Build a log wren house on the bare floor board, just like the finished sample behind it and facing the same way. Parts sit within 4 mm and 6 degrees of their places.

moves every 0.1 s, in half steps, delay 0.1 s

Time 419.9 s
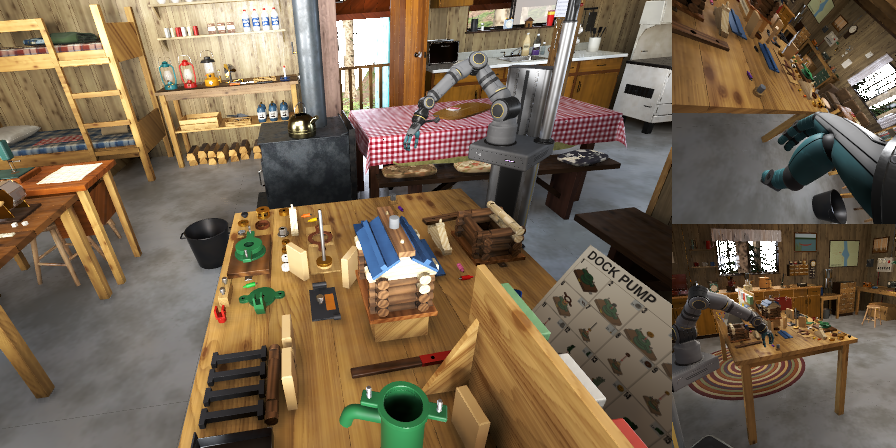C530 R575645682497600498430497429040t512513605i518565605m504565605e653561735

B505444590
B505443590
B505443590
B504444589
B504446587
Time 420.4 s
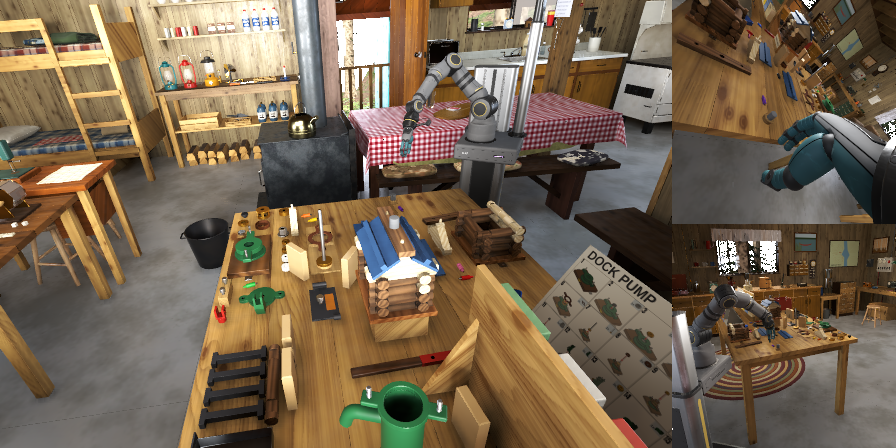C530 R567645662498600497455497411040t512513605i518565605m504565605e624561737

B504448584
B504449581
B504451578
B503453575
B503456570
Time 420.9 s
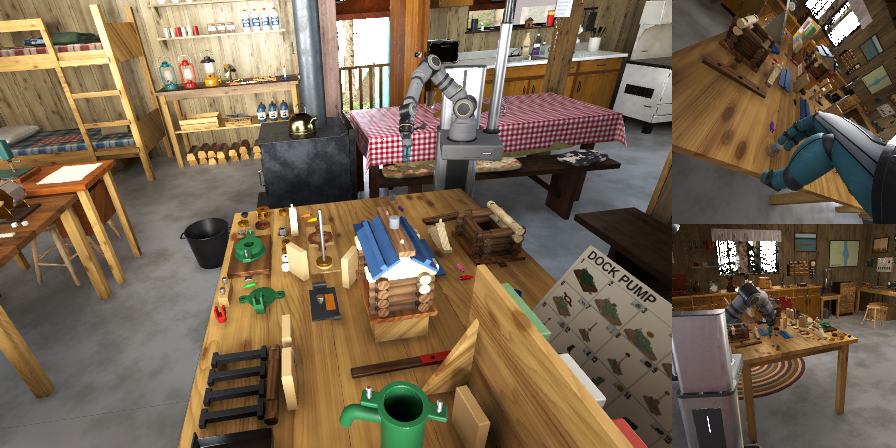C530 R566645641499600497485497401040t512513605i518565605m504565605e599561732

B502459565
B502463559
B502466554
B502470548
B501474542
